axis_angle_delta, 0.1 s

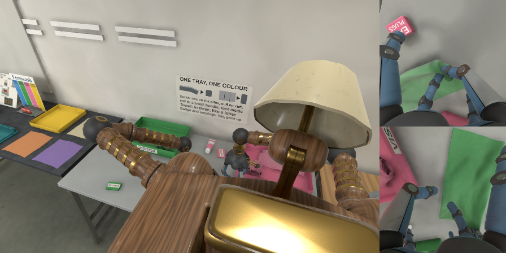R 536 146 949, -1 -1 -100, -50 87 0, 40, tips 0 -30 179, 144 0 160, 0 30 179, -146 0 158. L 447 409 893, 0 0 -100, 17 99 -1, 1, tips 0 10 179, 115 0 177, -2 -11 179, -116 0 177. Base. Camera -325 87 1908, 75 28 -60, 35 -94 -1

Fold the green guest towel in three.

right position: 0.1 0.7 -0.1; rotation: 0.55 -0.33 0.77 0.7; gripper: 4.0; index: 0.3 0.0 -0.3; middle: 0.0 0.0 0.0; ring: 0.1 0.0 0.0
left position: 0.1 0.4 0.1; rotation: 0.58 -0.32 -0.75 0.7; gripper: 0.0; thumb: 0.0 -1.6 -1.0; index: 0.0 0.0 0.0; middle: 0.2 2.5 -1.6; ring: 0.0 0.0 0.0
base: 0.0 0.0 0.0
